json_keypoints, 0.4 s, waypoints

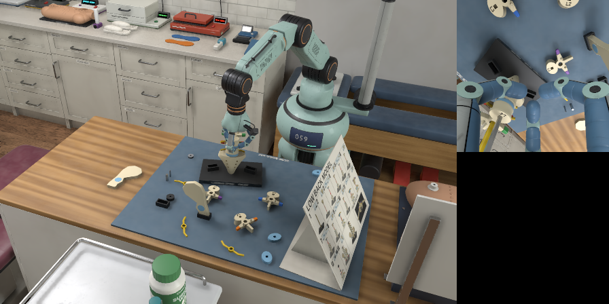R 586 -176 222, -5 0 -100, 49 -87 -3, 17, tips 0 -17 132, 14 8 133, -14 8 133. Base. Camera 1759 187 1054, -78 -26 -57, -33 94 3
{"arm": {"points": [592.8, -176.3, 341.7, 577.4, -159.8, 222.4, 595.4, -191.8, 221.3], "thumb": [0.0, -16.5, 132.5], "index": [14.0, 8.5, 132.7], "middle": [-13.9, 8.4, 132.7]}, "base": [0.0, 0.0, 0.000]}

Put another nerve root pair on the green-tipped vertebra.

{"arm": {"points": [603.2, -161.8, 243.2, 599.9, -148.2, 122.6, 601.9, -184.8, 124.0], "thumb": [0.0, -16.4, 132.5], "index": [13.7, 8.5, 132.7], "middle": [-13.7, 8.5, 132.8]}}
